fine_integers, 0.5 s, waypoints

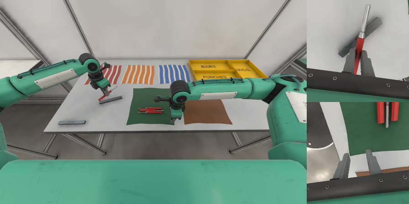R 415 -105 849, 0 0 -100, 100 0 0, 35. L 565 296 883, 1 0 -100, -56 -83 0, 12. Base. Head 0 52. Camera 131 1 1355, 61 0 -79, 0 -100 0
41455,-10463,84929,22190,22227,-9,3511,56483,29619,88295,-30018,9206,-84,1245,0,0,0,0,9062

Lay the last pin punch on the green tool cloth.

41430,-10486,84887,22193,22229,-18,3511,53715,13936,88243,-26239,17314,-11,39,0,6,2,13,9061
